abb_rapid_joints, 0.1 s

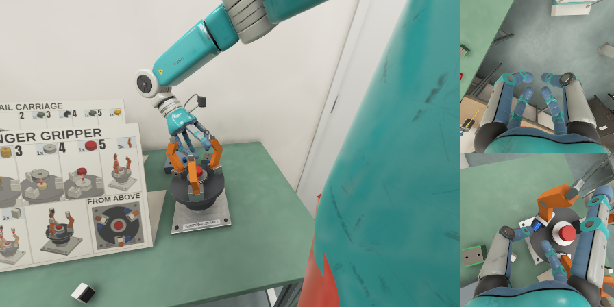R joints 75 42 -101 60 -65 95 134, 427 -327 164, -60 -10 -79, 21 94 -28, 22, tips 0 -18 123, 93 0 111, 0 18 124, -95 0 109. L joints 70 76 -50 99 -85 105 -99, 449 394 407, -1 4 -100, -73 -68 -2, 23, tips 0 18 123, 18 0 123, 0 -18 123, -18 0 123. Torso joints 659. Base. Head -53 33. Camera 130 -71 404, 50 -67 -55, -80 -60 0
T_ROB_R: MoveAbsJ [75.5,42.2,-101.5,59.6,-64.7,94.8,134.1], vmax, fine, tool0;
T_ROB_R: g_MoveTo 22.4;
T_ROB_R: Set_thumb [0.0,-17.8,123.1];
T_ROB_R: Set_index [93.1,0.0,111.4];
T_ROB_R: Set_middle [0.0,17.9,123.5];
T_ROB_R: Set_ring [-95.3,0.0,108.8];
T_ROB_L: MoveAbsJ [69.6,76.4,-50.1,98.6,-84.7,104.8,-98.6], vmax, fine, tool0;
T_ROB_L: g_MoveTo 22.6;
T_ROB_L: Set_thumb [0.0,17.8,122.9];
T_ROB_L: Set_index [17.9,0.0,122.9];
T_ROB_L: Set_middle [0.0,-18.3,123.1];
T_ROB_L: Set_ring [-18.0,0.0,123.3];
Set_torso [659.3];
Set_base [0.0,0.0,0.0];
Set_head [-53.2,33.0];

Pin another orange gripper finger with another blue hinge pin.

T_ROB_R: MoveAbsJ [75.6,42.4,-101.4,59.8,-64.8,94.7,133.9], vmax, fine, tool0;
T_ROB_R: g_MoveTo 22.8;
T_ROB_R: Set_thumb [0.0,-17.5,123.1];
T_ROB_R: Set_index [95.5,0.0,108.9];
T_ROB_R: Set_middle [0.0,18.2,123.6];
T_ROB_R: Set_ring [-95.4,0.0,109.2];
T_ROB_L: g_MoveTo 23.3;
T_ROB_L: Set_thumb [0.0,18.3,122.9];
T_ROB_L: Set_index [18.5,0.0,122.9];
T_ROB_L: Set_middle [0.0,-18.4,123.1];
T_ROB_L: Set_ring [-18.1,0.0,123.3];
Set_base [-0.2,0.0,0.0];
Set_head [-53.1,33.0];
